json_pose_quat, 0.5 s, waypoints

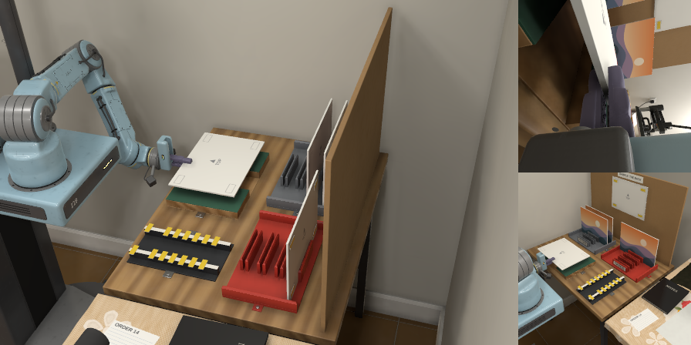R 358 289 56, 100 1 0, 0 0 100, 4. Base. Camera 1089 -1114 1181, -27 75 -60, 95 31 -4
{"arm": {"position": [0.358, 0.289, 0.056], "rotation": [0.497, 0.499, 0.503, 0.501], "gripper": 0.004}, "base": [0.000, 0.000, 0.000]}

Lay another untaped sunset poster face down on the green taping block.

{"arm": {"position": [0.358, 0.288, 0.028], "rotation": [0.498, 0.499, 0.502, 0.501], "gripper": 0.018}}
